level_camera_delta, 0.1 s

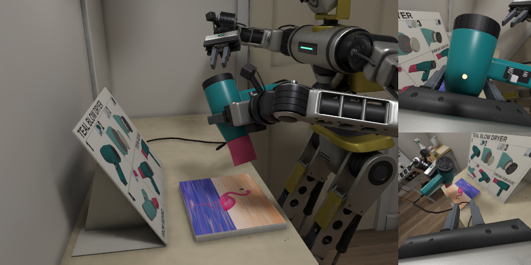R 55 136 1055, -18 57 -80, -93 15 32, 24. L 59 228 787, -51 34 79, 84 0 54, 77. Base. Camera 1248, -1 32 95, 100 4 0

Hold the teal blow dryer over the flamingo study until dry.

R500500501500500500500 L473496536489493493490 B500500500
